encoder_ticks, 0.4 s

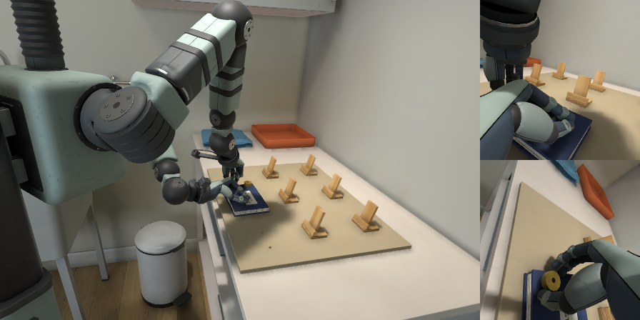R joints 130 5 12 125 8 31 -8, 465 -147 46, 1 0 -100, 99 17 1, 32, tips 13 17 104, 20 62 105, 5 61 105, -8 34 55. L joints 83 -19 45 94 -18 81 -6, 398 -243 56, 34 -82 -46, -94 -26 -23, 0, tips 11 -34 104, 18 -40 105, 3 -41 105, -9 -39 100. Torso joints 705. Base. Camera -233 -599 472, 79 48 -38, 53 -85 4
3528,2108,2190,3470,2142,2402,1958,32,13,17,104,20,62,105,5,61,105,-8,34,55,2991,1828,2564,3120,1842,2969,1977,0,11,-34,104,18,-40,105,3,-41,105,-9,-39,100,705,0,0,2048

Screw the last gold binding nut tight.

3529,2113,2187,3470,2132,2399,1939,30,13,19,104,20,60,105,5,59,105,-9,34,55,2982,1824,2553,3107,1843,2961,1981,0,12,-36,103,18,-41,105,4,-40,105,-10,-43,102,704,0,0,2048
